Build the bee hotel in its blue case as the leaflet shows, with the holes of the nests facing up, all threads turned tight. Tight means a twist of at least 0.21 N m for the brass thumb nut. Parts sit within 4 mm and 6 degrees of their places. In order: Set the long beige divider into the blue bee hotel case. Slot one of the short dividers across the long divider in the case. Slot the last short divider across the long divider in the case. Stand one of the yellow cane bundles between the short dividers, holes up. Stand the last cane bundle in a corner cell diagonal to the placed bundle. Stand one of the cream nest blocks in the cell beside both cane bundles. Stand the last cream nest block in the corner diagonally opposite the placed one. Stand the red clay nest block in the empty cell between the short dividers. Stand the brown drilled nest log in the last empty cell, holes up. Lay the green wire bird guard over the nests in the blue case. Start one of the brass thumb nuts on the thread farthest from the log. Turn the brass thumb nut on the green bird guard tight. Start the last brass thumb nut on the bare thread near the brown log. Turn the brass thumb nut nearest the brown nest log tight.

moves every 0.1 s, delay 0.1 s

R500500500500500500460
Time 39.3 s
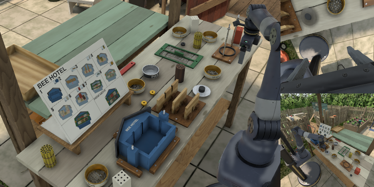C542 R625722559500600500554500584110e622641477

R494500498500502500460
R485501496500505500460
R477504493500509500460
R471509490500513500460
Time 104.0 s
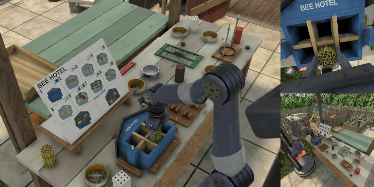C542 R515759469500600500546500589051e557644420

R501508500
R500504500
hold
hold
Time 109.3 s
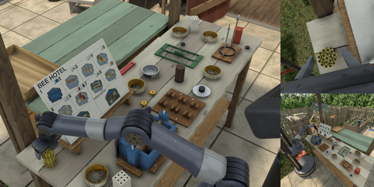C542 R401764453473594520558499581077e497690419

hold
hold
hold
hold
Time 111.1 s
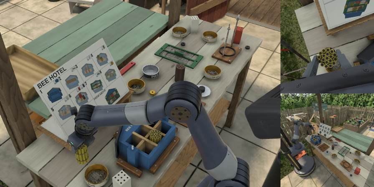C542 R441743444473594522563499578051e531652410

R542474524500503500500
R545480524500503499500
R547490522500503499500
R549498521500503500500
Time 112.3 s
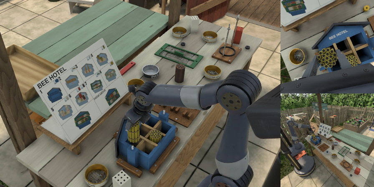C542 R491738465476594524569499573051e565640407

hold
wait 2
R500500500
R499500500
hold
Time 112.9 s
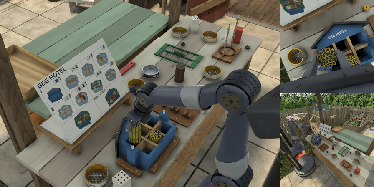C542 R492739465476594524569499572051e564640407

R500500500
hold
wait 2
R501500500501501501500
R500502501
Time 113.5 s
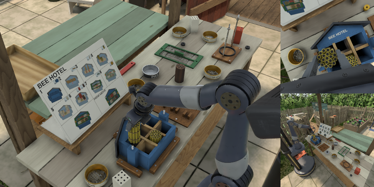C542 R491739465476594524569499572051e564640407

R500503500
R500504500
R501505500
R501505501
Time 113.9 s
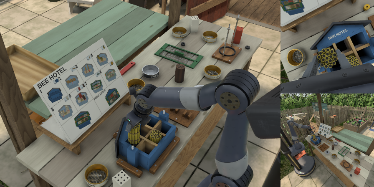C542 R491741465475594525570499572051e564640407

R501505501
R501504500
hold
hold
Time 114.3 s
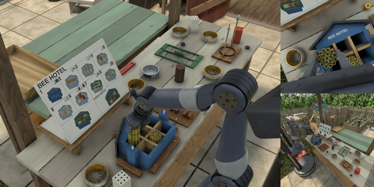C542 R491743465475594525570499572051e563641408

R500500500
R500505500
R501511500
R501516500
R500520500
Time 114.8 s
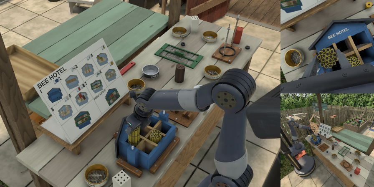C542 R491745465476594525570499572051e561641409

R501522500
R501522500
R500519500
R500516500
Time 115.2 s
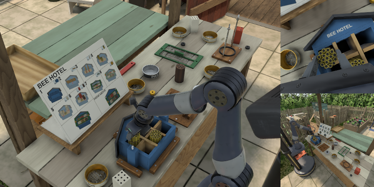C542 R491755465476594525570499572051e556642413

R501512500
R501508500
R501504500
hold
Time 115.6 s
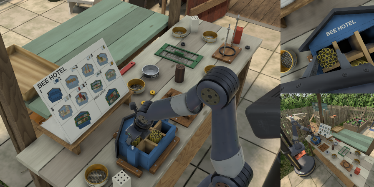C542 R491761465475594525570499572051e553644416

R501500500
hold
R501500500500500500510
R501500500500500500505
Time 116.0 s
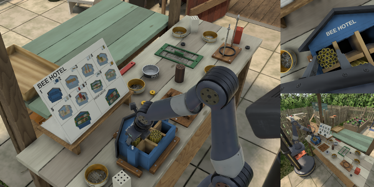C542 R491761465475594525570499572051e552644416

R500498500
R500489500
R501479500
R501472498
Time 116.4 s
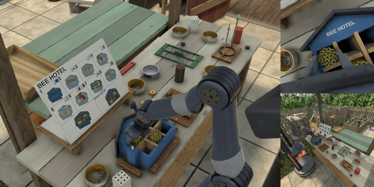C542 R491758465475594525570499572056e554643415

R500469495499500500500
R498474482498500498500
R496482469496500496521
R495490458494500494500
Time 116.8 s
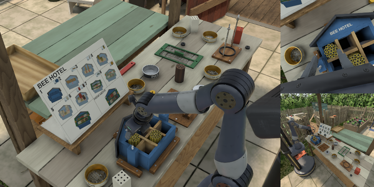C542 R491746459477595523570499572056e561641409

R495496451492500492500
R491502450491500491500
R487506451491499491500
R486510453491499492500
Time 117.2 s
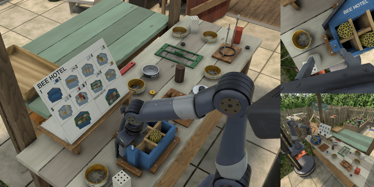C542 R487745439489599512570499572077e561641405

R487513457492500493500
R490514465493500495500
R493514473495500496500
R496513482497500498500
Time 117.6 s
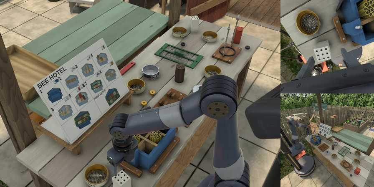C542 R482751421499600502569500572077e551643404

R497512490
R499508496
hold
hold
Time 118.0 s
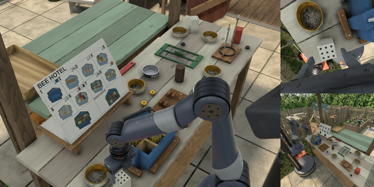C542 R480755417500600500569500572077e547644404

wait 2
R500506501500502500500
R500513501500504499500
R500516501
R500516501500502500500
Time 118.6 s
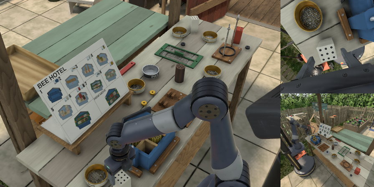C542 R480758417500600500571500570077e544645404

R501513501
R501509501
R501504500
R501501500
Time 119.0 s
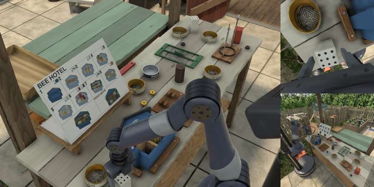C542 R480764418501600500572500569077e540647405

hold
R501499500500500500469
hold
hold
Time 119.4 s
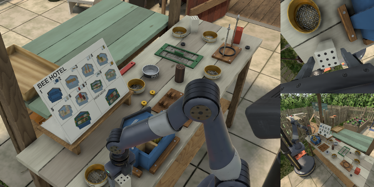C542 R480764417501600500572499569071e540647405

hold
hold
hold
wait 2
R501489501
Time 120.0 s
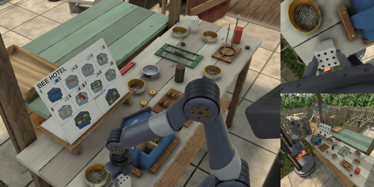C542 R480764417501600500572500569051e540647405

R503476502
R507464505500498500500
R512458509500497500500
R518456515500497500500
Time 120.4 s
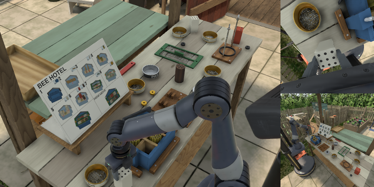C542 R482752419501600500571499570051e547644404

R523457519500496500500
R528460523500496500500
R530463526500496500500
R531468530500496500500
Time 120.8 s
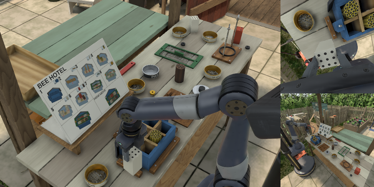C542 R492734428500600500567500574051e563640402

R531474533500495500500
R524480535500496500500
R516488536501496500500
R508505535501497499500
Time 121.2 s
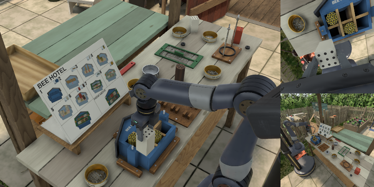C542 R504723442499600499562501578051e573639400

R503520532500497499500
R501528523500497500500
R501529515
R500524507501499500500
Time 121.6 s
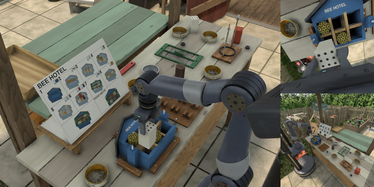C542 R505732454500600499559501581051e567640405

R500518503
R501510501
R501502500
hold
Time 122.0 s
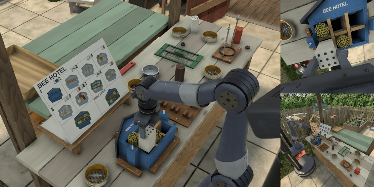C542 R505739455500600500558500581051e564640408

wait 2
R501500501
R501502501500501500500
R500504500
R500504500
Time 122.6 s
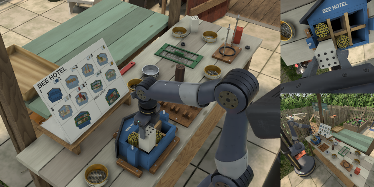C542 R505740455500600500559500581051e563640408

R501504500
R501505500
R501505500
R500504500
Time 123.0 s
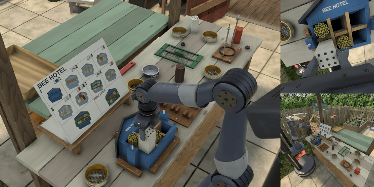C542 R505742455500600500559500581051e562641409

R500502500
R501500500
hold
hold
R501505500
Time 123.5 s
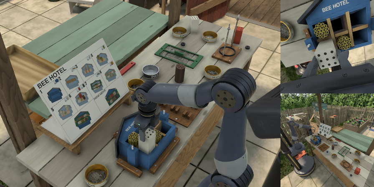C542 R505743455500600500559500581051e562641410

R501511500
R500516500
R500520500
R500522500500499500500
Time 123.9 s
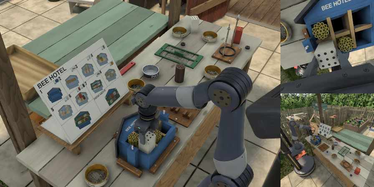C542 R505749455500600500559500581051e560641411

R501521500
R501519500
R501516500
R500512500
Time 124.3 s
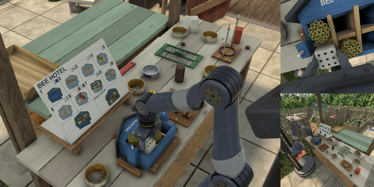C542 R505758455501600500558500581051e555643415

R501508500500500499500
R501504500
hold
hold
R500499500
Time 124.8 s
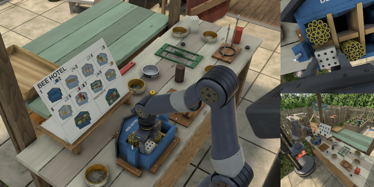C542 R505761455501600500558499581051e553644417

hold
hold
hold
R501500500500500500510
R501498500500500500504
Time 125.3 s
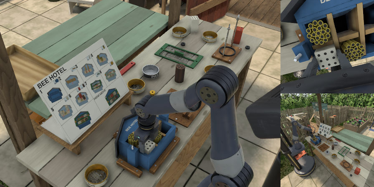C542 R505761455501600500558499581051e553644417

R501489500
R501478501
R501471504
R501471510500501501500
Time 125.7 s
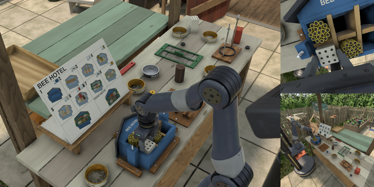C542 R505757455501600500558499581055e555643415

R501478524501504502500
R500487539502507502521
R500493549502510503500
R500496553503511504500
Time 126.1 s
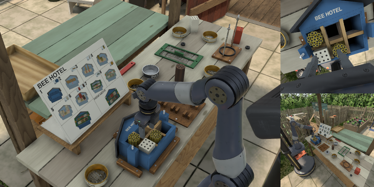C542 R506747466499600501563499578057e558643415

R500499555504512504500
R500502555505513504500
R500504555506514504500
R500505556506514504500
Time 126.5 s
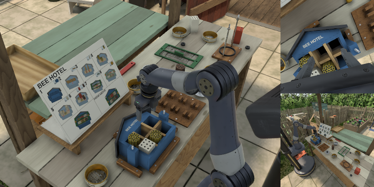C542 R505747490494600507576500565076e554646427

R500505555506514504500
R501505555506515503500
R500505555506514503500
R500505556506514503500
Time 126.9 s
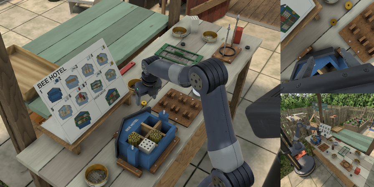C542 R506749514491598517588500547076e550653439

R501505556506514502500
R501505554506513502500
R501505552506511502500
R501504550505510501500
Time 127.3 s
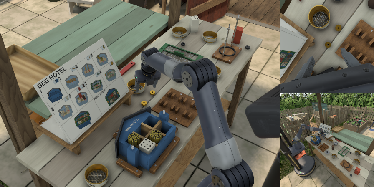C542 R506751539493596526596500528076e547663453

R501503543505509501500
R500503536504507501500
R501502526
R501501518501501500500
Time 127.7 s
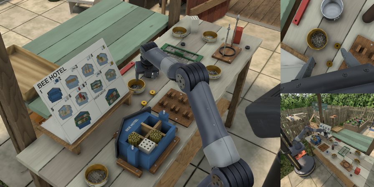C542 R506753558495594533599500514076e544676465

R500500509501501500500
R500499502
hold
hold
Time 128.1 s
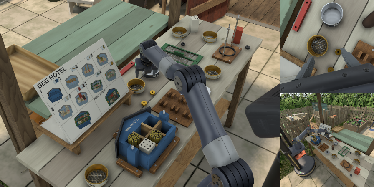C542 R507754564496594534599500513076e543681468

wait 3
R500498498
hold
hold
R501500499
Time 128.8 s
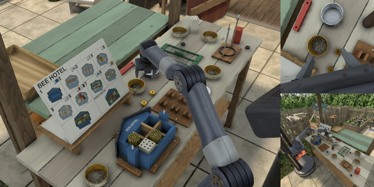C542 R506754563496594534599500513076e543681468

hold
R501499499 B500499500
B501494500
B502488500
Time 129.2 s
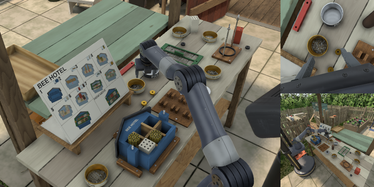C542 R506754564496594534599500513076e543681468

B502481500
B503475500
B504469500
B505464500
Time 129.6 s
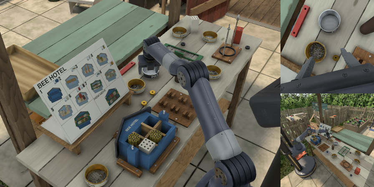C542 R511754572496594534599500513076e547681475

B505459500
B505453500
B506448499
B507445499
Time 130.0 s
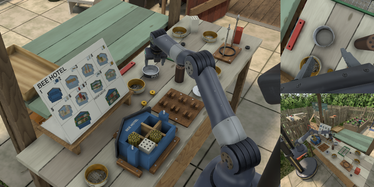C542 R520754589496594534599500513076e556681491

B508441500
B508438500
B508434500
B508431500
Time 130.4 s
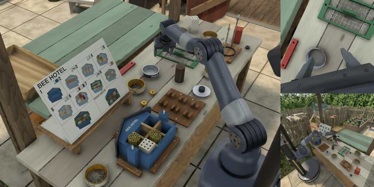C542 R533754613496594534599500513076e568681514

B509430500
B509430499
B509429499
B509429500
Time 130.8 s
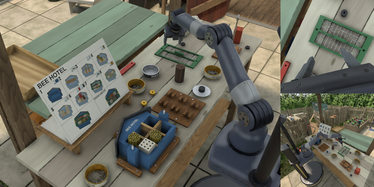C542 R548754640496594534599500513076e583681541

B509430500
B508431500
B508432500
B508434500
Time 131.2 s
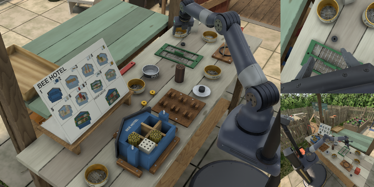C542 R563754668496594534599500513076e598681569

B508437499
B507441499
B507444500
B507449500
